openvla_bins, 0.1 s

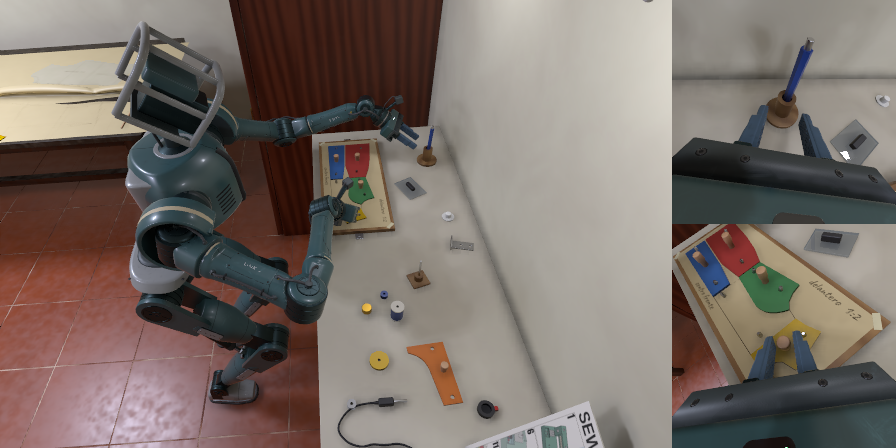R 39 -42 1341, 34 -1 94, 90 29 -32, 25. L 271 -289 1515, 82 52 23, -26 70 -66, 44. Base. Camera 979, -5 -69 -72

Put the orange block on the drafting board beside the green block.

130 126 120 129 133 133 103 128 128 128 128 128 128 103 128 128 128
